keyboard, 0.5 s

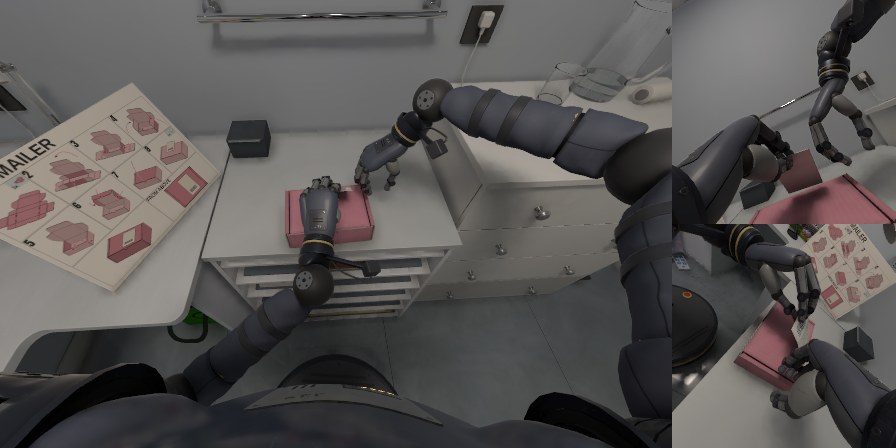R 104 454 427, 14 99 1, -99 14 -8, 30, tips 15 25 124, 21 70 126, 4 70 126, -12 70 122, -28 72 109. L -2 419 382, 17 46 87, 9 87 -48, 0, tips 15 -42 124, 21 -52 125, 4 -54 125, -12 -54 121, -28 -50 109. Base. Camera 1354, 0 82 57, 100 0 0

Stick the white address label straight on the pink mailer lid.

R> x1 L> a1 f22 s6 i3 l2
